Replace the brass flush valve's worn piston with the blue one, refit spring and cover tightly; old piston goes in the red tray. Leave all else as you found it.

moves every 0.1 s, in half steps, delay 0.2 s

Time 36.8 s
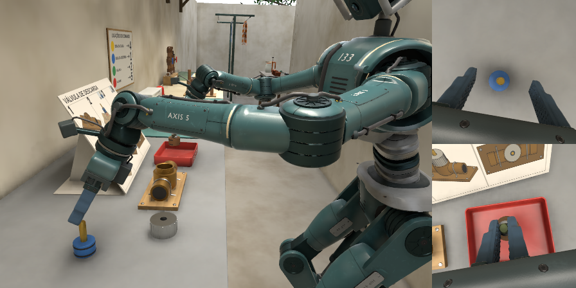C518 R466576518448585500500499600012e551545565 L440580383452587494487500599074e534530355

hold
hold
R500508500498500502500 L500510498500500500462
R500516500 L499520496
R500528502 L497532496
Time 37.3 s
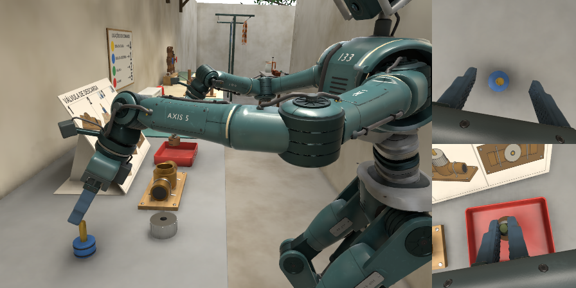C518 R466576518448585500500499600012e551545565 L439580383452587494487500599074e534530355

R500532500500498500500 L496538498
R500534500 L498538498e502508502
R500528500 L500532500e500504502
R500522500 L500520500
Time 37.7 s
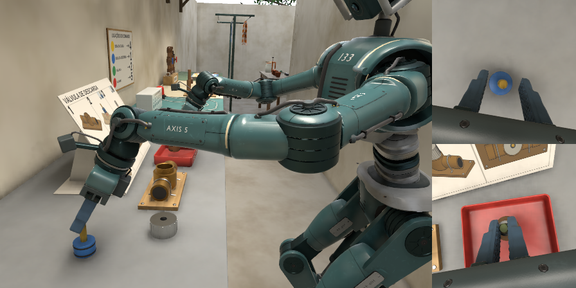C518 R466583518447585499499500600012e553548565 L439588382452587493487500599036e534533356

R500518500 L500512500
R500510500 L500506500
R500506500 L500502500
hold
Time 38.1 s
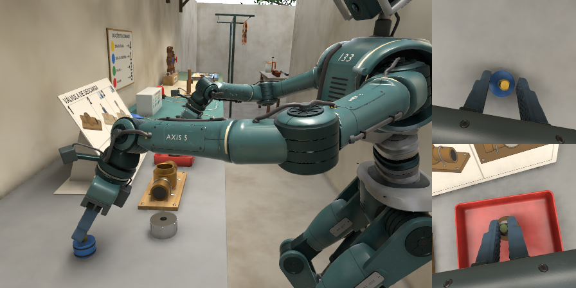C518 R466587518447585499499500600012e553550565 L439591382452587494487500599036e534533356

hold
R500502500500500500524 L500500500500500500464
hold
hold
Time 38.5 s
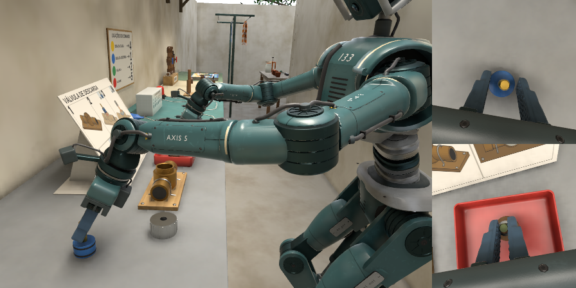C518 R466587518447585499499500600012e553550565 L439591382452587494487500599036e534534356

hold
hold
hold
L500498500
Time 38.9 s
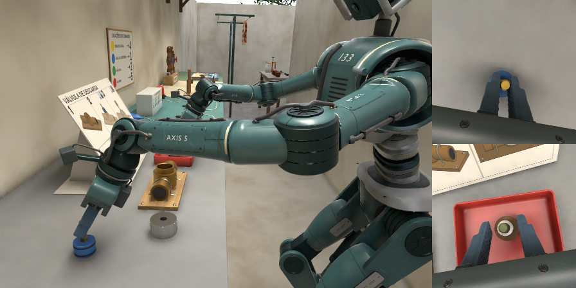C518 R466588518447585499499500600036e553550565 L439591382452587494487500599012e534534356

R500504500 L500488500
R500508500 L500474500
R502512500 L503456504500502500500
R502514500 L506444515500504500500
R502514500 L516442532500506500500
